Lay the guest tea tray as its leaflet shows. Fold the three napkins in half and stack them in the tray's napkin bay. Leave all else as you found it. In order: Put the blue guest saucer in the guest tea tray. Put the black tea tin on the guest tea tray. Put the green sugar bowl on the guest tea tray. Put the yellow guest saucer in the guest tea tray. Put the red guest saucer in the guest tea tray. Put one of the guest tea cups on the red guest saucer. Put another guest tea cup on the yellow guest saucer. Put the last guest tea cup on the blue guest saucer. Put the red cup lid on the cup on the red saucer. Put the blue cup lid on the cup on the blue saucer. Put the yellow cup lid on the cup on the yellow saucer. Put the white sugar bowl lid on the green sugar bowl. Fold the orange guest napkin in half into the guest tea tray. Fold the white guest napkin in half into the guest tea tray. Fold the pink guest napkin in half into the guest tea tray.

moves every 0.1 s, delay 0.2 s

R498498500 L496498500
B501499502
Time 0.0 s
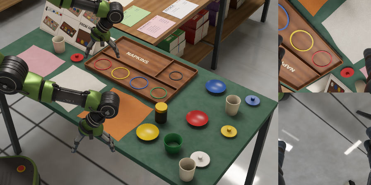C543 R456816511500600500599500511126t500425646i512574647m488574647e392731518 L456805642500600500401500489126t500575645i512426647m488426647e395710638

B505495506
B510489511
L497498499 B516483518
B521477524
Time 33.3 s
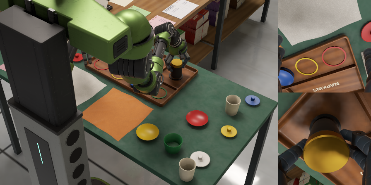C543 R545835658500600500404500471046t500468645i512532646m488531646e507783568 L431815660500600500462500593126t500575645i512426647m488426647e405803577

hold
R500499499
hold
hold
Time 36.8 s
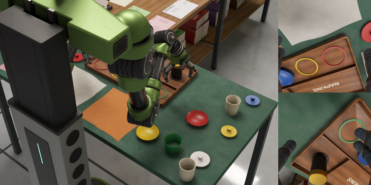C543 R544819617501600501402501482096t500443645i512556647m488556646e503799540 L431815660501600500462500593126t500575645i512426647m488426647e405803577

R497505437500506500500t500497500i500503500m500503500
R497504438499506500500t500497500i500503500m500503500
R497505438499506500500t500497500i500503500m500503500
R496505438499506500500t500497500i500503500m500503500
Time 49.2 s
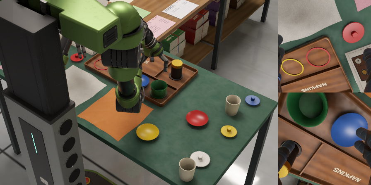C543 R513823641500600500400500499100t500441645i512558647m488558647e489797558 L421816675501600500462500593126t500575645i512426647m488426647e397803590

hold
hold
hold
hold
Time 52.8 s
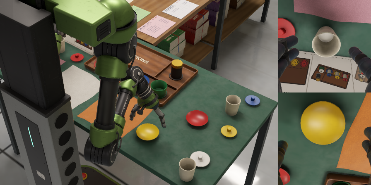C543 R509832561500600500407500537125t500428645i512570647m488570647e467791488 L389819710500600500417501556082t500549646i512450647m488450647e395800622

Li500498500m500498500
hold
hold
hold
R500508500
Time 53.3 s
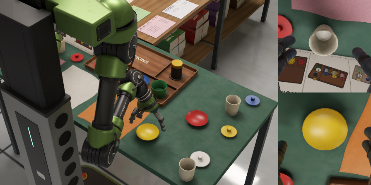C543 R508833559500600500408500539125t500428645i512570647m488570647e465789485 L388819711500600500416500554092t500555646i512445647m488445647e395800624

R500516501
R501523502499500500500
R501525502
R500526501
R500525500
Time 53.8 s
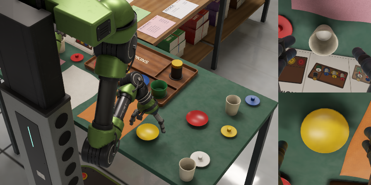C543 R508837560500600500408500539125t500428645i512570647m488570647e466789485 L388819711500600501416500554092t500555646i512445647m488445647e395800623

R500517499
R500509499
hold
hold
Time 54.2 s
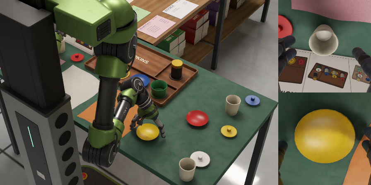C543 R509845560500600499408500539125t500428645i512570647m488570647e466790485 L388819711500600500416500554092t500555645i512445647m488445647e395800623

hold
Rt500505500i500496500m500496500
Rt500513500i500488500m500488500
hold
Rt500512500i500489500m500489500
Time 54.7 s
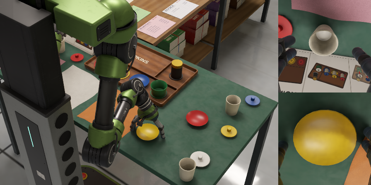C543 R509846560500600499408500539120t500431645i512568647m488568647e466789485 L388819711500600500416500554092t500555646i512445647m488445647e395800623

Rt500501500i500501500m500501500
Rt500505500i500497500m500497500
hold
Rt500505500
Ri500496500m500496500
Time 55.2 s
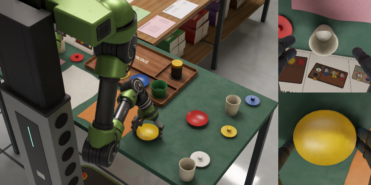C543 R509846560500600499408500539100t500442646i512559647m488559647e466789485 L388819711500600500416500554092t500555646i512445647m488445647e395800623

Rt500501500i500496500m500501500
Rt500505500i500497500m500497500
Rt500511501i500494501m500493501
Rt500516500i500491501m500489501
Rt500514500i500490501
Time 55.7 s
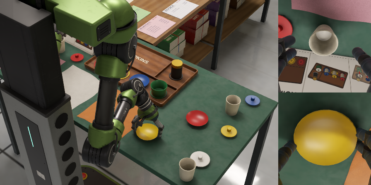C543 R509846560500600499408500539092t500446645i512555647m488556647e466789485 L388819711500600500416500554092t500555646i512445647m488445647e395800623

Rt500514500i500488501m500488501
hold
Rt500512500
Ri500489500m500489500
Rt500511500i500490500
Rm500490500
Rt500510500i500492501m500492501
R500495499500499500500t500507501i500495501m500494501
R500487499501496500500t500506501i500496501m500495501
R499476502501492500500t500505500
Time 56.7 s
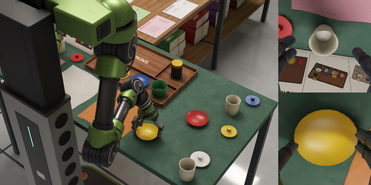C543 R509846560500600499408500539089t500448645i512554647m488555646e466789485 L388819711500600500416500554092t500555645i512445647m488445647e395800623

R498467508501488500500t500508500i500493500m500493500
R495468521501486499500t500513500i500489501m500489501
R493476537500485499500t500514500i500488501
R491486549500486500500t500513500i500490501m500490501
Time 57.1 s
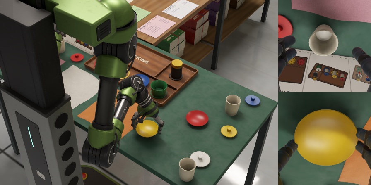C543 R508840561500600500405500532090t500448645i512555647m488555647e466789484 L388819711500600500416500554092t500555646i512445647m488445647e395800623

R490492556500486500500t500511500i500492500m500492500
R489494558500486501500t500509500i500494500m500493500
R488495558500486500500t500508500m500494500
R487495558500487500500t500506501i500495501m500495501
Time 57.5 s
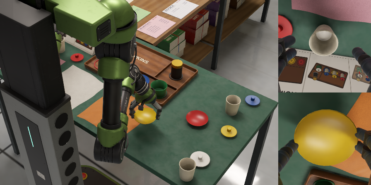C543 R506834575501600500401501516089t500448645i512554647m488554647e475795494 L388819711500600501416500554092t500555646i512445647m488445647e395800623

R486495557501489500500t500505501i500496501m500496501
R484496557501492501500t500503501i500497501m500497501
R482497556t500505500i500496500m500495500
R480498555t500509500i500492501m500492501
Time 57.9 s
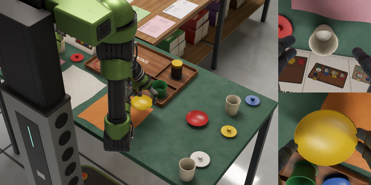C543 R502832594501600500400501501090t500448646i512555647m488555646e480801512 L388819711500600501416500554092t500555646i512445647m488445647e395800623

R478499555500500500500t500515500i500489501m500488501
R477499555500501500500m500489501 L500499499
R477499555t500513500
R478498554501501500500t500512500i500491500m500491501
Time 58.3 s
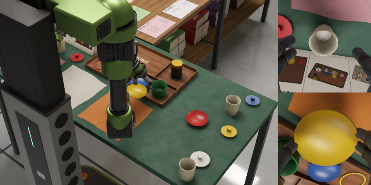C543 R495832613500600500400500497089t500448645i512554647m488555647e481803530 L388819711500600500416500554092t500555645i512445647m488445647e395800623

R478498554t500510500m500492501
R478499554501501500500i500492500 L500499499
R478499554t500509500i500493500m500493500
R478499554501501501500t500508500i500494500
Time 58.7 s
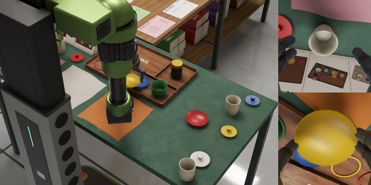C543 R488832631501600500400501498089t500448645i512554647m488555647e479802549 L388820711500600500416500554092t500555645i512445647m488445647e395800623

R477498554t500507500m500494500
R480502549501501501500t500506501i500495501m500495501
R484508541t500504501i500497501m500496501
R489514529m500497501
